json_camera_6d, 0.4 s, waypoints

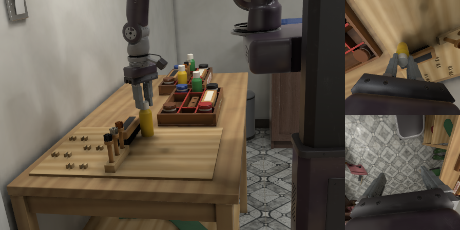R 583 -340 1213, 8 94 33, -99 4 11, 94. L -89 -36 1230, 8 94 33, -74 28 -61, 27. Base. Camera 480, -8 -94 -33
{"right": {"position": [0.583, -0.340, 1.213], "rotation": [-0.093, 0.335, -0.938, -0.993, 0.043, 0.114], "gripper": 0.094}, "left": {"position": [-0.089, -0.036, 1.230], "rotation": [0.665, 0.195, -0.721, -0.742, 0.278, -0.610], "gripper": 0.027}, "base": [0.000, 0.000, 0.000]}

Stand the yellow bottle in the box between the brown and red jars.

{"right": {"position": [0.583, -0.340, 1.213], "rotation": [-0.093, 0.335, -0.938, -0.993, 0.042, 0.114], "gripper": 0.094}, "left": {"position": [-0.090, -0.059, 1.224], "rotation": [0.665, 0.195, -0.721, -0.742, 0.279, -0.610], "gripper": 0.000}, "base": [0.000, 0.000, 0.000]}
